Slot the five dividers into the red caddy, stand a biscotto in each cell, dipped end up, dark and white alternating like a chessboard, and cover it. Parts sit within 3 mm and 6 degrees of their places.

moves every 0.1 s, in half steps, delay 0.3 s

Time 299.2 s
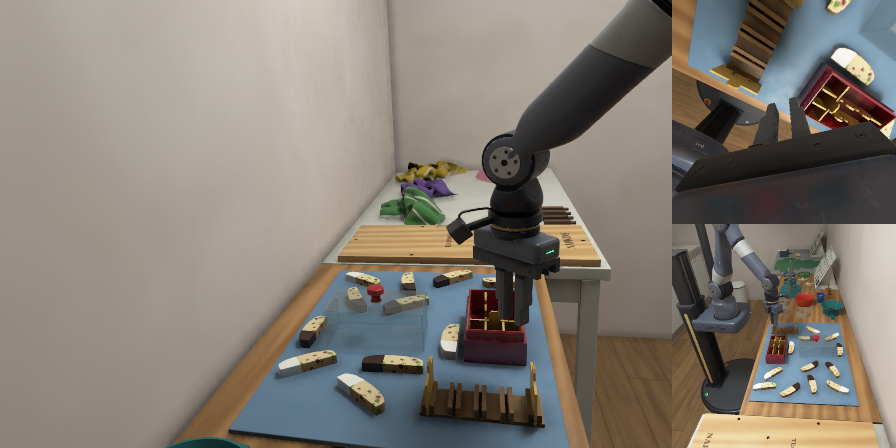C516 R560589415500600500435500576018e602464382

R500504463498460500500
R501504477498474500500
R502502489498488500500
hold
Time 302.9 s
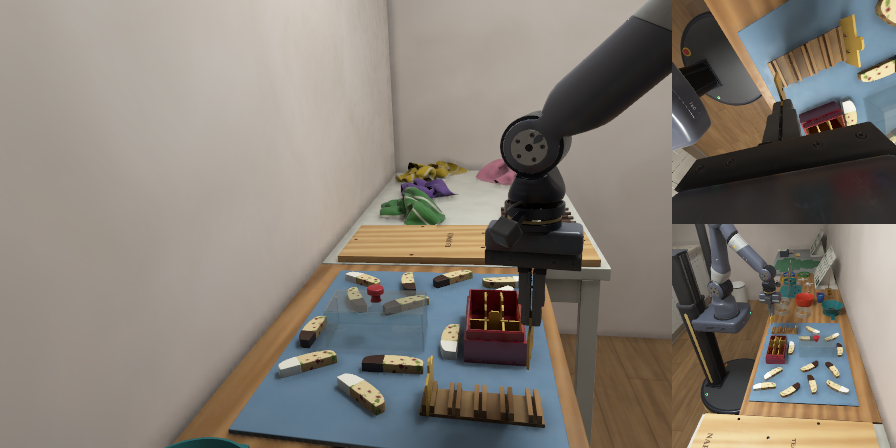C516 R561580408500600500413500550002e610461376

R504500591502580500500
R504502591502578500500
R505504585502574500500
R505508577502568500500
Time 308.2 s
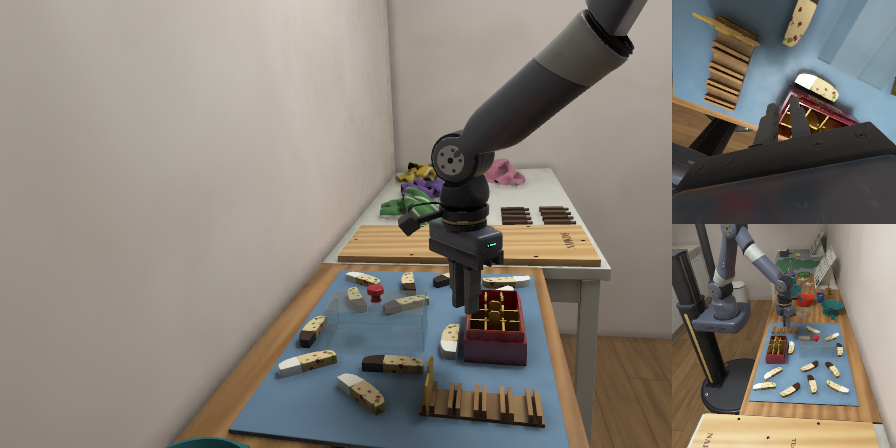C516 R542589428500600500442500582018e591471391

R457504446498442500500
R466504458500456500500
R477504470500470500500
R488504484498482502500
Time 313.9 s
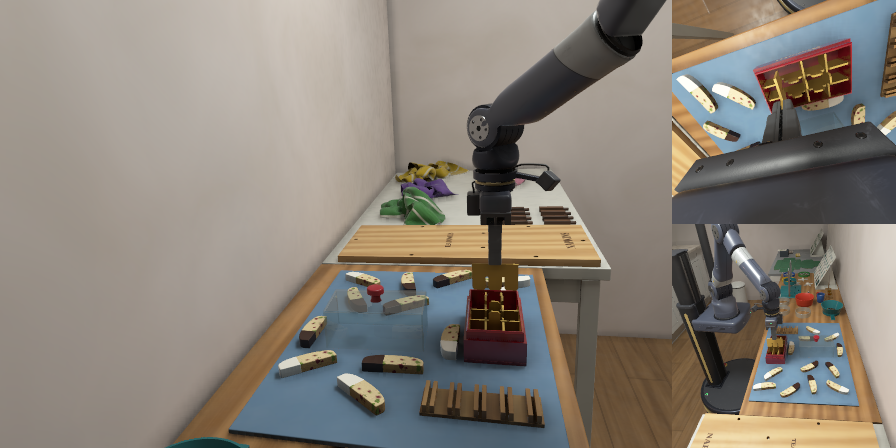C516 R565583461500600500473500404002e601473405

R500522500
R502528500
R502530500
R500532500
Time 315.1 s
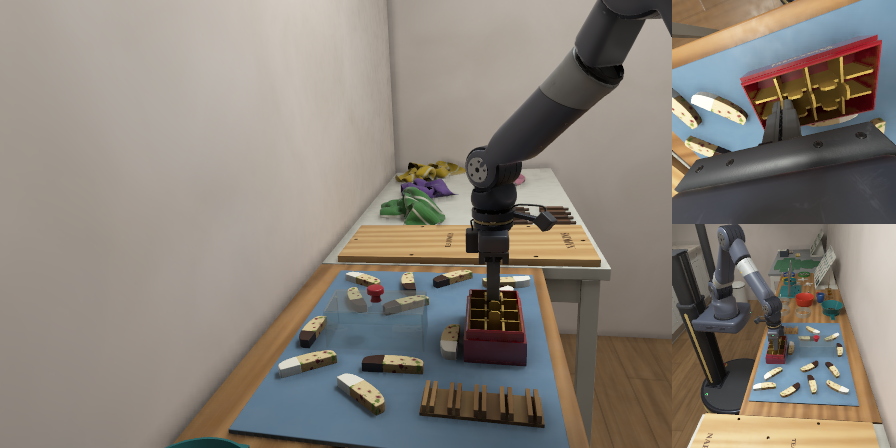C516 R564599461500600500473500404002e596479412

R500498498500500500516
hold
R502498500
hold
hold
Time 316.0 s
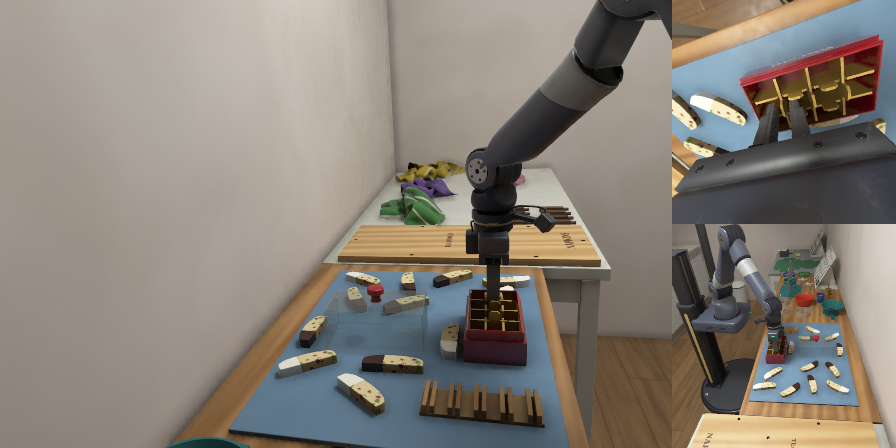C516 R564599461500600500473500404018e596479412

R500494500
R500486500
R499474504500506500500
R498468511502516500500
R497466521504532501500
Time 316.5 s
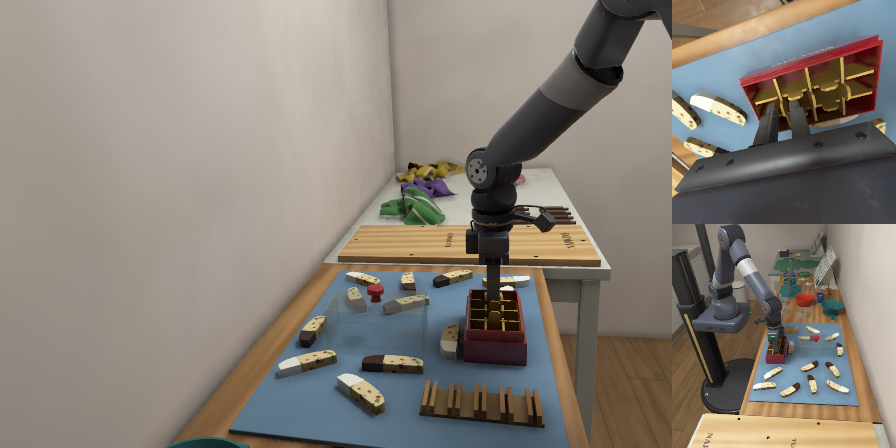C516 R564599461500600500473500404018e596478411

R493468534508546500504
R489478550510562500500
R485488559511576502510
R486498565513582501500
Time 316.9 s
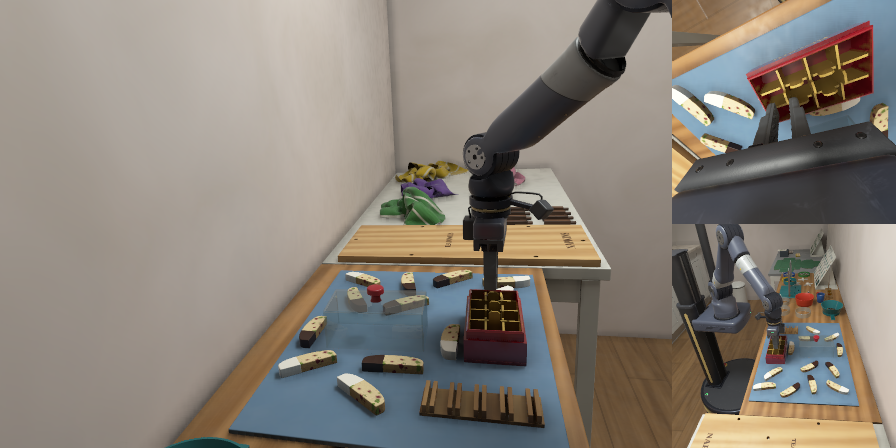C516 R563592464500600502457502410018e597477410

R487502569513584501508
R485508569513582503500
R486510567513582503505
R486510565513582501500
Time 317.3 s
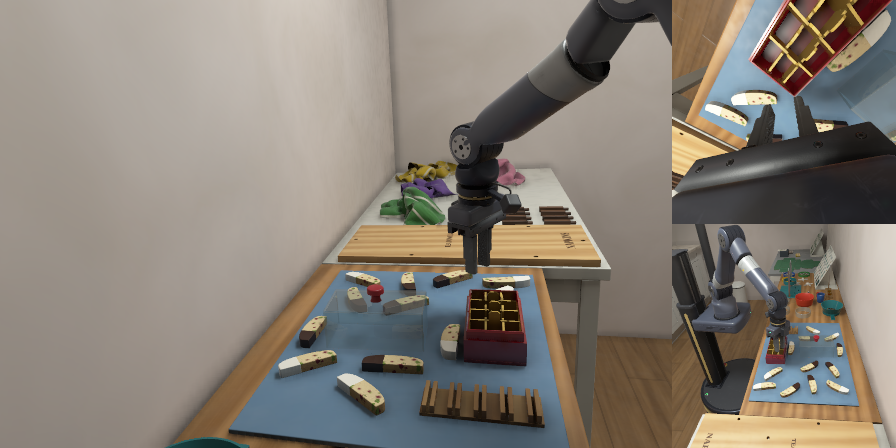C516 R560590476504600509419508441029e595480414

R486512567515586501500
R486516567515586501500
R487518562515584503500
R487522560515582503500
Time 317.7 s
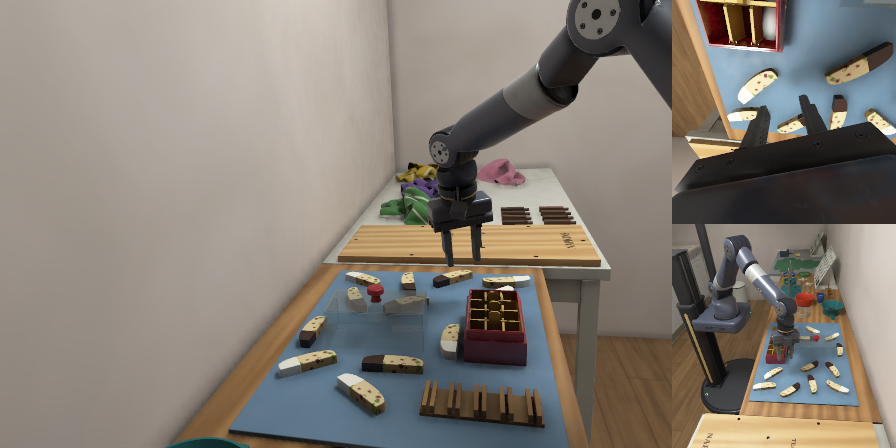C516 R557592493511598514401510509042e589493424

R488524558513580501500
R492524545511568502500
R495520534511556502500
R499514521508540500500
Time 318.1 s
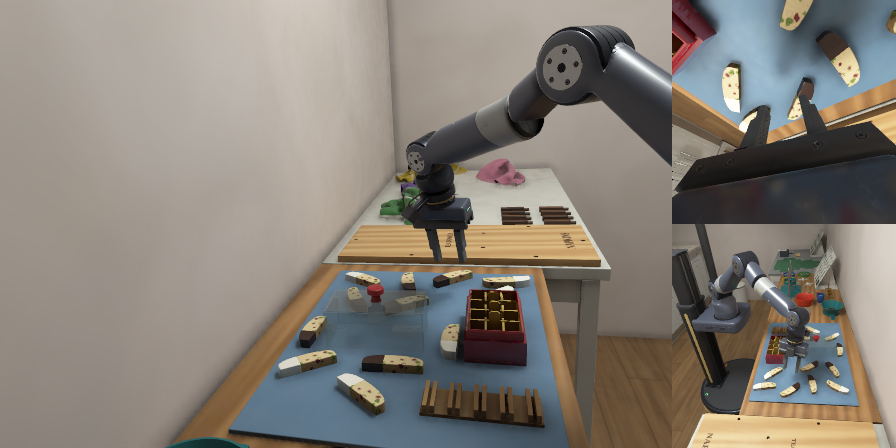C516 R554596505519597515421506561042e584505431

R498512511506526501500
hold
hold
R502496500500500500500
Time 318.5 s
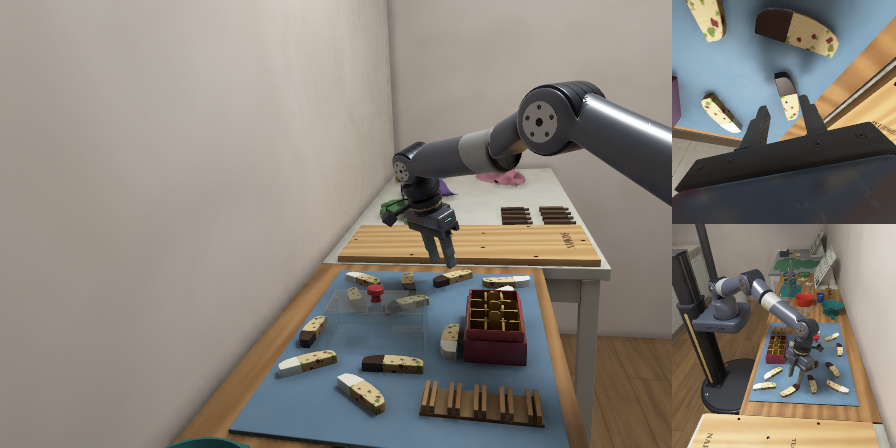C516 R552602513525596511456501590042e581523438

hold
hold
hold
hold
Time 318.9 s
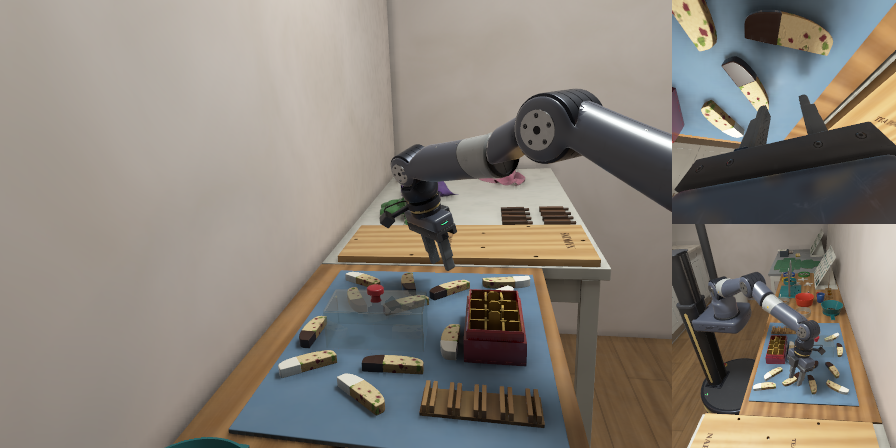C516 R552602514525596511459500591042e581523438

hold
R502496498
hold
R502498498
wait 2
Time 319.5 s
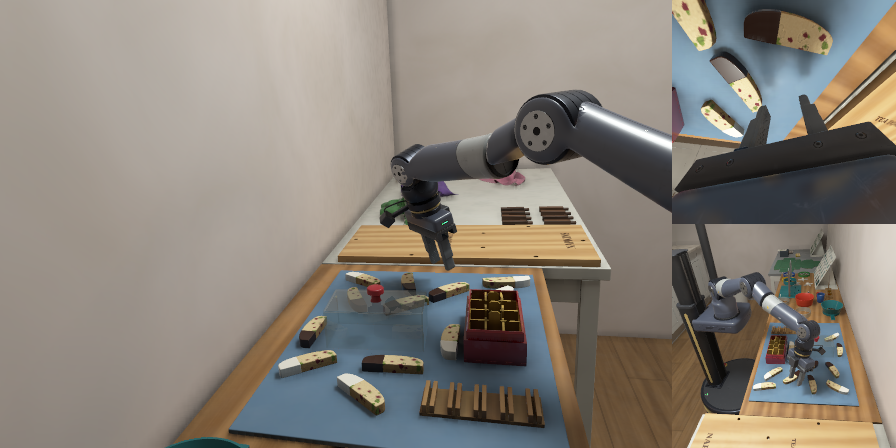C516 R552602514525596511459500591042e581523438

R497498488
R491498477
R483498463500496502500
R478500450500494500500
R479498441500494500500
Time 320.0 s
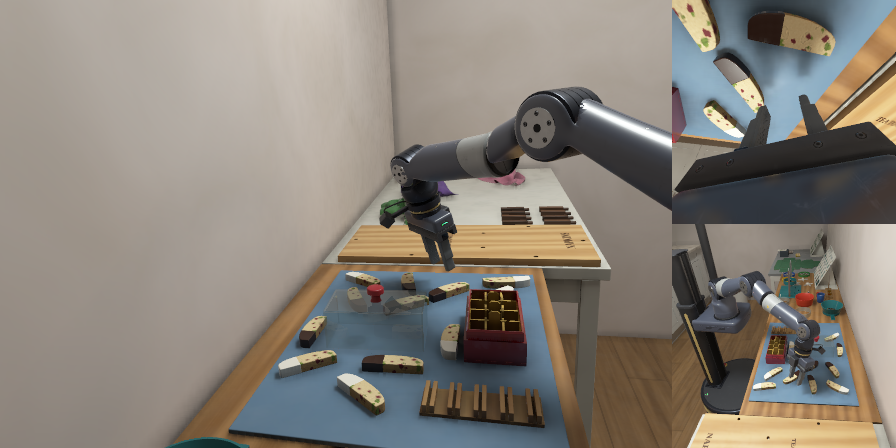C516 R551602511525596511459500591042e580521437

R481500443500494500500
R486500454500494502500
R491500469
R497498486
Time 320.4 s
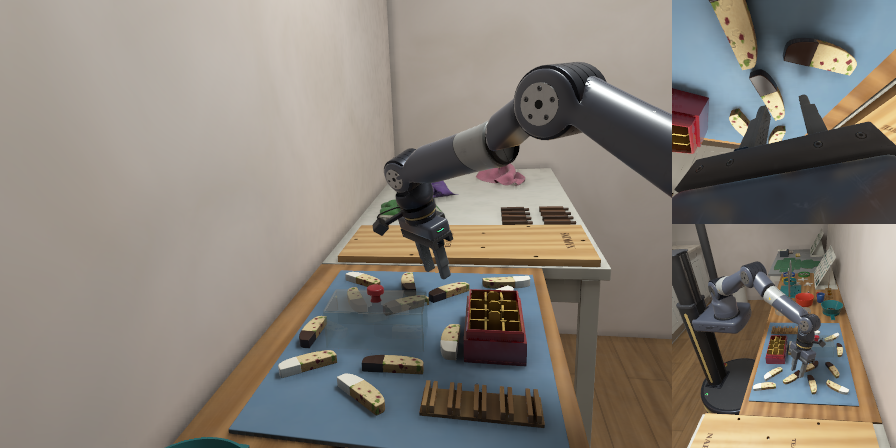C516 R547602502525596513455500589042e579514432

hold
hold
hold
R504504499
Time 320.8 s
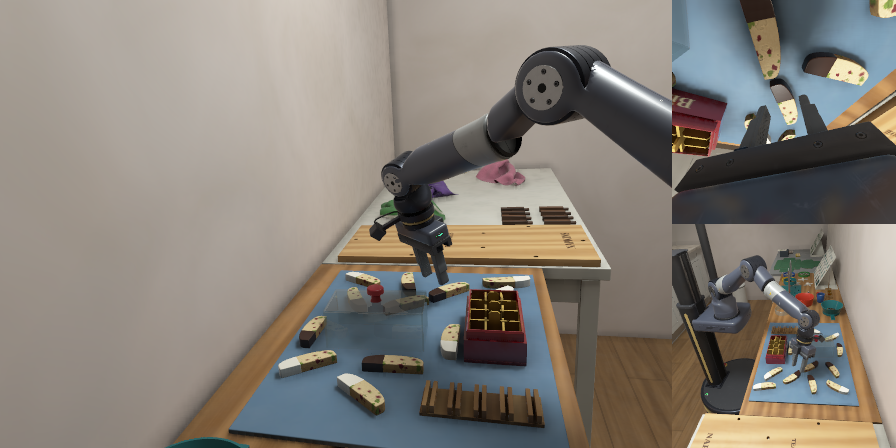C516 R545603496524596513453500588042e578508428

R504512499
R502522500500500498500
R502528500
R502530498
R502526498
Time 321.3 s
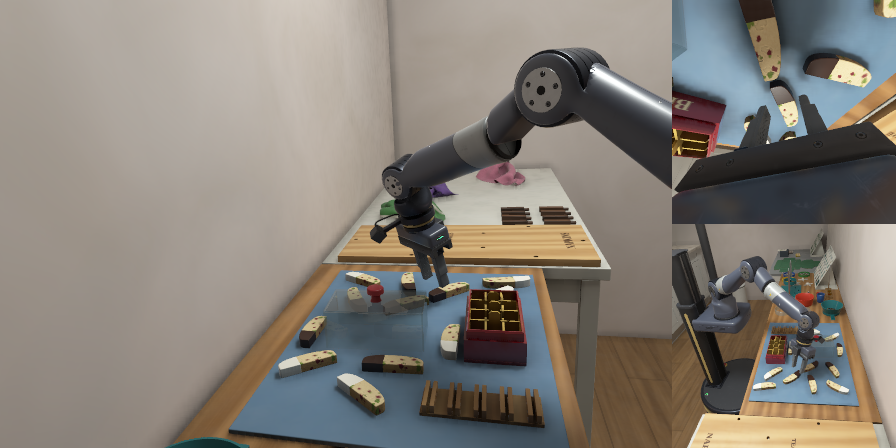C516 R545606496525596513453500588042e577510429

R502520500
R502514500
hold
hold
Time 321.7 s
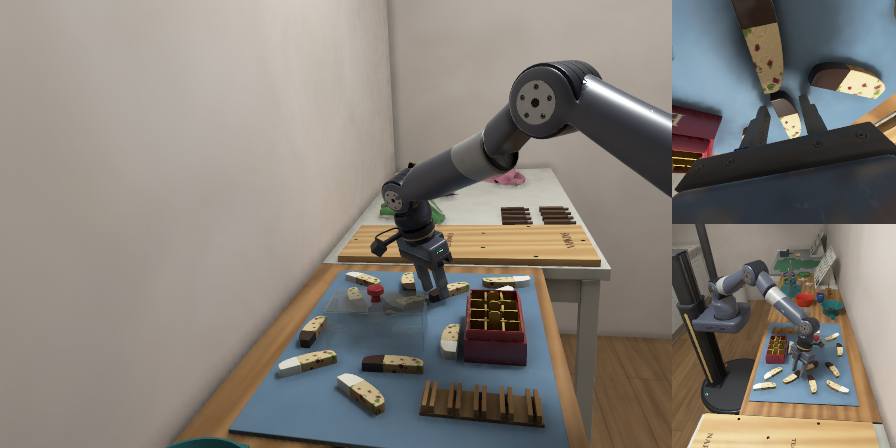C516 R546612496525596513453500588042e576513430

R500498500500500500482
hold
R502498498
hold
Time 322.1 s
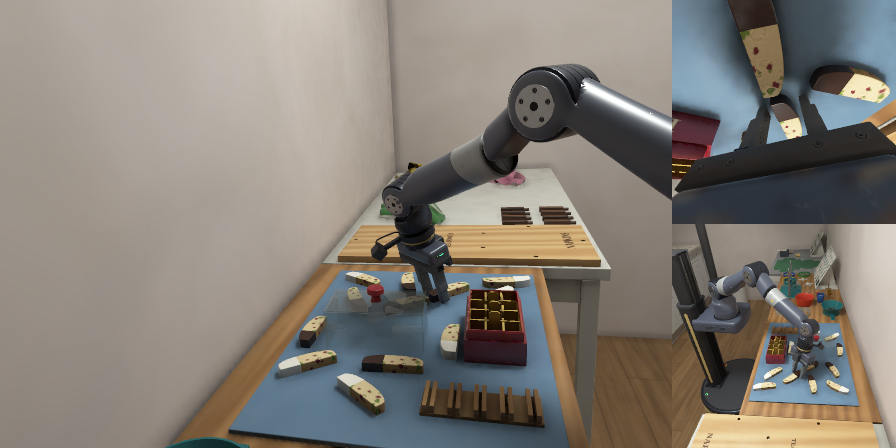C516 R546613496525596513453500588039e576514431

hold
hold
R502492500
R502484500
R503468495501500504500
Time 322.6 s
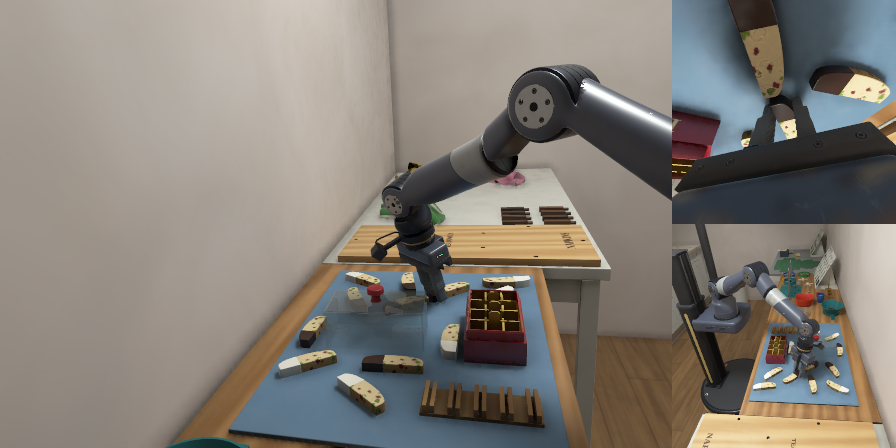C516 R546613496525596513453500588026e576514430

R506454490499502506500
R509434486498506517500
R509422477494510528500
R511410469493514543500
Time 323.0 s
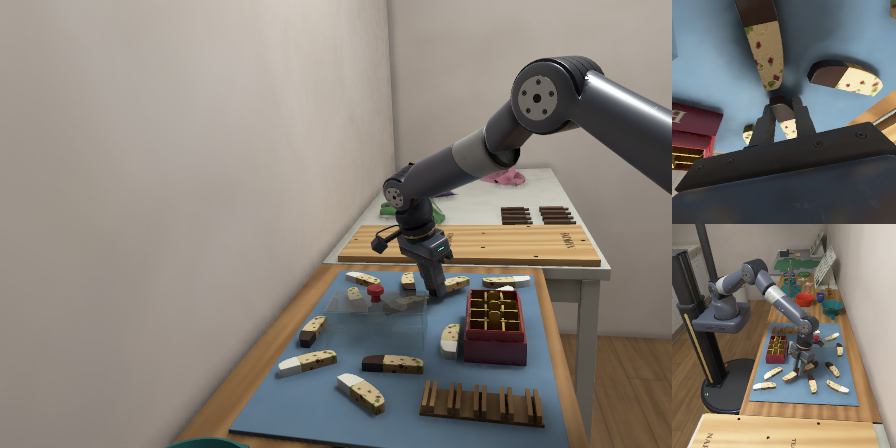C516 R546608496523596513453499588026e577511430

R512408462491518553500
R513404458491522561500
R515404456492526565500
R519406455491526568500
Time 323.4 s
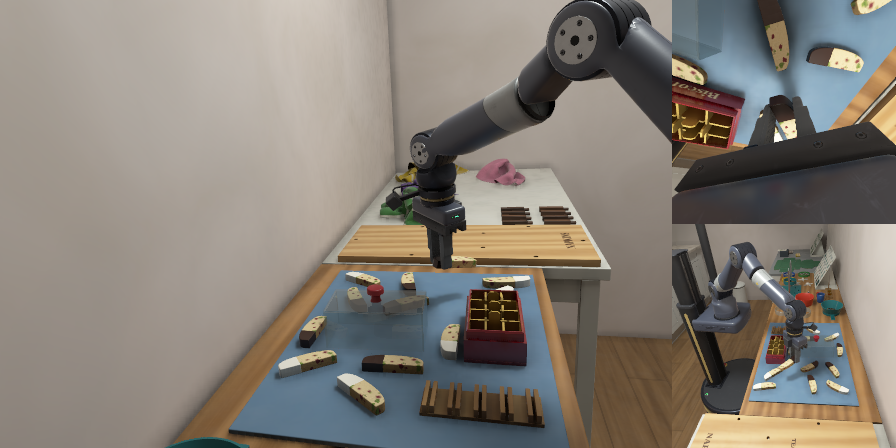C516 R548591490499600508462492592026e587495424

R522408452491526568500
R525418445491524568500
R526434443489524568500
R523464448489522568500
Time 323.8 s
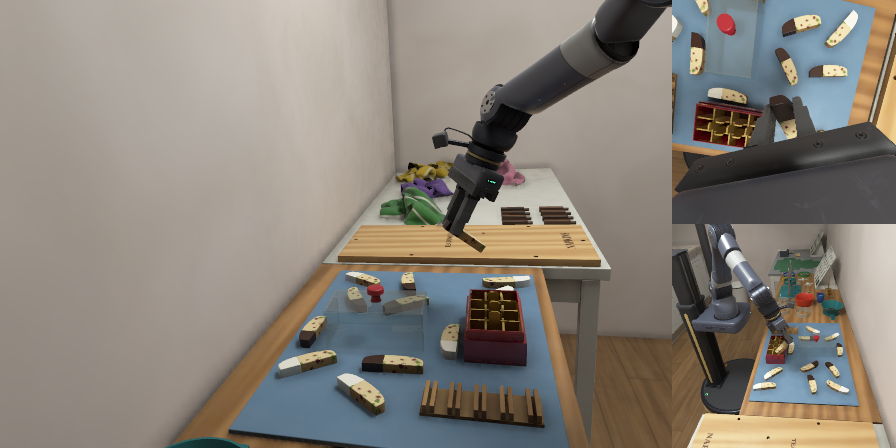C516 R552568480448585507490485598026e609473409

R519492457490522566500
R517514476494522557500
R517524492498522546500
R512526499499518531500
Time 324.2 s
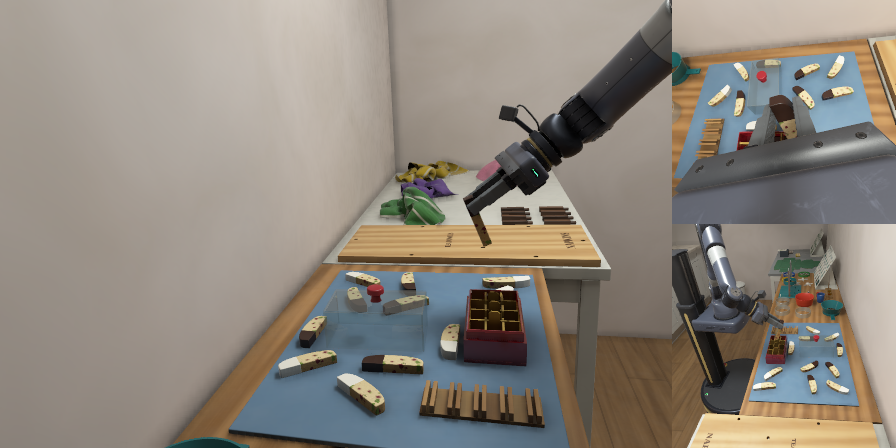C516 R557559468415551515513494599026e619468403

R507520503500512518500
R502512502
R500502500501500504500
hold
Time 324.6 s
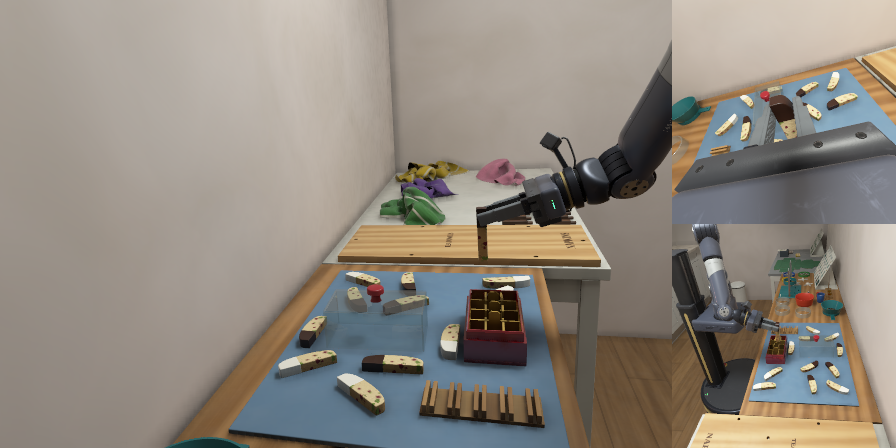C516 R560564467408530526527500596026e620472411

R500500500500500500500
hold
R498500498
R494498499500500498500
R492500500
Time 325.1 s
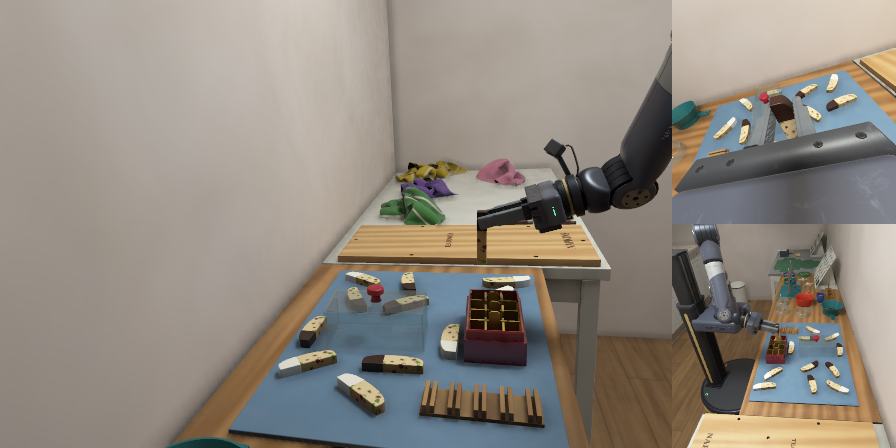C516 R560565468408527527528500596026e620474414

R492504500500498498500
R494514501
R498526500
R502538498
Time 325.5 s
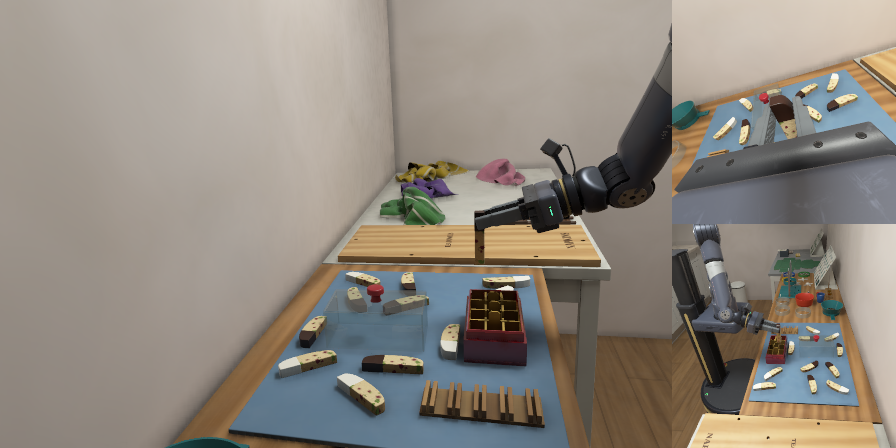C516 R559565468408528527528500596026e619474413

R502544498
R500546498
R500548500
R500550498
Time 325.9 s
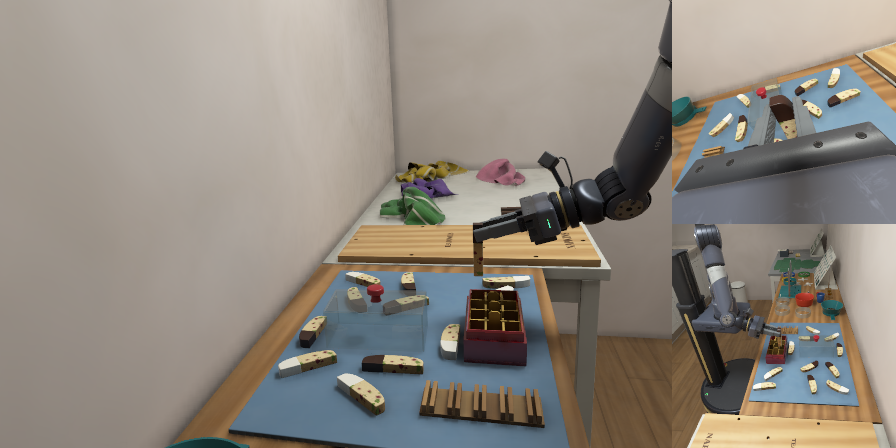C516 R558573468408529526527500596026e618478420

R502550498
R502548498
R500542500
R500532500
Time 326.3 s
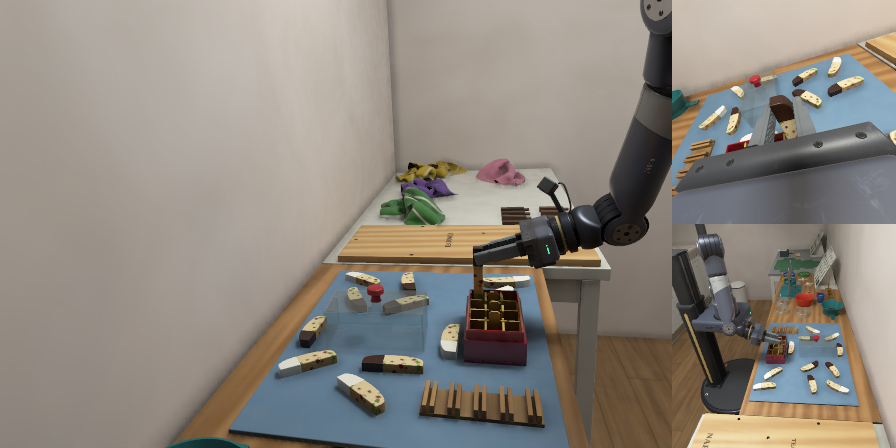C516 R558584468408529526527500596026e616486428

R500518498
R502506498
hold
hold
